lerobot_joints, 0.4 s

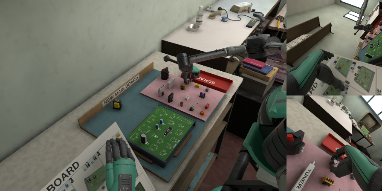R joints 66 43 -78 82 38 -105 128, 524 -335 42, 0 -6 -100, 0 -100 6, 15, tips 16 34 123, 23 64 124, 6 64 124, -10 40 64, -21 39 58. L joints 107 119 -123 117 2 41 42, 396 362 220, 74 -33 -59, -27 65 -71, 96, tips 15 12 123, 21 -106 124, 4 -106 125, -13 -107 122, -28 -104 102. Torso joints 275. Base. Camera 106 604 765, 48 -61 -63, -80 -60 -3
{"right_j1.pos": 65.6, "right_j2.pos": 42.9, "right_j3.pos": -78.0, "right_j4.pos": 82.2, "right_j5.pos": 38.1, "right_j6.pos": -104.5, "right_j7.pos": 128.0, "right_grip.pos": 16, "right_thumb_x.pos": 15.8, "right_thumb_y.pos": 33.9, "right_thumb_z.pos": 122.6, "right_index_x.pos": 23.3, "right_index_y.pos": 64.2, "right_index_z.pos": 124.3, "right_middle_x.pos": 6.4, "right_middle_y.pos": 64.2, "right_middle_z.pos": 123.9, "right_ring_x.pos": -9.9, "right_ring_y.pos": 40.2, "right_ring_z.pos": 64.5, "right_little_x.pos": -21.0, "right_little_y.pos": 39.4, "right_little_z.pos": 58.3, "left_j1.pos": 106.7, "left_j2.pos": 118.7, "left_j3.pos": -123.2, "left_j4.pos": 116.8, "left_j5.pos": 1.6, "left_j6.pos": 41.4, "left_j7.pos": 42.0, "left_grip.pos": 100, "left_thumb_x.pos": 15.1, "left_thumb_y.pos": 12.1, "left_thumb_z.pos": 123.1, "left_index_x.pos": 21.1, "left_index_y.pos": -105.7, "left_index_z.pos": 124.2, "left_middle_x.pos": 4.0, "left_middle_y.pos": -106.2, "left_middle_z.pos": 125.3, "left_ring_x.pos": -12.5, "left_ring_y.pos": -106.9, "left_ring_z.pos": 121.5, "left_little_x.pos": -28.1, "left_little_y.pos": -104.4, "left_little_z.pos": 102.2, "t1.pos": 274.7, "forward.pos": 0.0, "left.pos": 0.0, "turn_left.pos": 0.0}

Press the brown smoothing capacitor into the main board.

{"right_j1.pos": 65.6, "right_j2.pos": 42.8, "right_j3.pos": -78.0, "right_j4.pos": 82.2, "right_j5.pos": 38.0, "right_j6.pos": -104.5, "right_j7.pos": 128.0, "right_grip.pos": 17, "right_thumb_x.pos": 14.8, "right_thumb_y.pos": 32.8, "right_thumb_z.pos": 124.7, "right_index_x.pos": 23.8, "right_index_y.pos": 62.0, "right_index_z.pos": 125.8, "right_middle_x.pos": 6.3, "right_middle_y.pos": 62.7, "right_middle_z.pos": 125.4, "right_ring_x.pos": -10.0, "right_ring_y.pos": 40.2, "right_ring_z.pos": 66.5, "right_little_x.pos": -21.2, "right_little_y.pos": 39.5, "right_little_z.pos": 59.1, "left_j1.pos": 106.7, "left_j2.pos": 118.7, "left_j3.pos": -123.2, "left_j4.pos": 116.7, "left_j5.pos": 1.6, "left_j6.pos": 41.5, "left_j7.pos": 41.9, "left_grip.pos": 100, "left_thumb_x.pos": 15.1, "left_thumb_y.pos": 12.0, "left_thumb_z.pos": 123.1, "left_index_x.pos": 21.1, "left_index_y.pos": -105.7, "left_index_z.pos": 124.2, "left_middle_x.pos": 4.0, "left_middle_y.pos": -106.2, "left_middle_z.pos": 125.3, "left_ring_x.pos": -12.5, "left_ring_y.pos": -106.9, "left_ring_z.pos": 121.5, "left_little_x.pos": -28.1, "left_little_y.pos": -104.4, "left_little_z.pos": 102.2, "t1.pos": 274.7, "forward.pos": -0.1, "left.pos": 0.0, "turn_left.pos": 0.0}
